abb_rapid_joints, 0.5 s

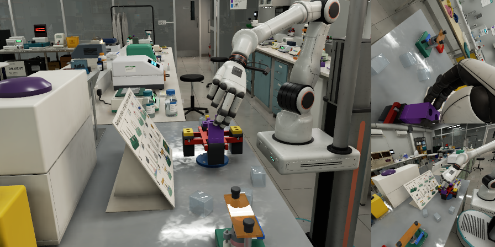R joints -25 -25 135 26 39 -99, 429 246 1036, 43 -4 -90, 15 99 3, 28, tips 21 40 176, 34 87 178, 9 90 177, -14 61 80, -31 59 72. Torso joints 449. Base. Camera 652 1279 1374, -10 -94 -31, -99 11 -2
MoveAbsJ [-25.0,-25.5,134.8,26.2,39.1,-98.6], vmax, fine, tool0;
g_MoveTo 27.7;
Set_thumb [21.2,39.6,176.4];
Set_index [34.0,87.2,177.9];
Set_middle [9.4,90.1,177.2];
Set_ring [-14.0,61.1,79.6];
Set_little [-31.0,59.4,72.3];
Set_torso [448.9];
Set_base [0.0,0.0,0.0];

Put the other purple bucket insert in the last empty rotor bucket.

MoveAbsJ [-25.2,-23.6,139.5,35.0,32.5,-105.2], vmax, fine, tool0;
g_MoveTo 12.9;
Set_thumb [22.3,56.3,172.4];
Set_index [31.9,77.2,175.3];
Set_middle [8.9,81.4,173.5];
Set_ring [-14.2,61.5,79.2];
Set_little [-30.4,59.3,72.3];
